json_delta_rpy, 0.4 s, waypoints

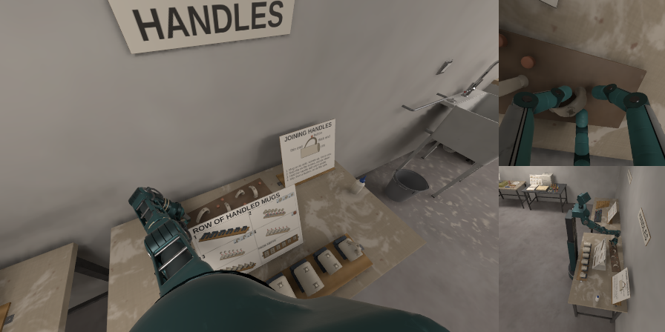R 534 133 45, -11 8 -99, 12 99 7, 33, tips 0 -25 152, 22 13 152, -22 13 152. Base. Head -24 48. Camera 102 -32 829, 61 -27 -74, -41 -91 0

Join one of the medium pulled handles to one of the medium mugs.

{"arm": {"position": {"x": 0.0, "y": 0.0, "z": -10.0}, "rotation": {"roll": 0.0, "pitch": -0.2, "yaw": 0.0}, "thumb": {"thumb_x": 0.0, "thumb_y": 0.0, "thumb_z": 0.1}, "index": {"index_x": 0.4, "index_y": -0.2, "index_z": 0.1}, "middle": {"middle_x": -0.5, "middle_y": -0.1, "middle_z": 0.1}}, "base": {"forward": 0.2, "left": 0.0, "turn_left": 0.0}}
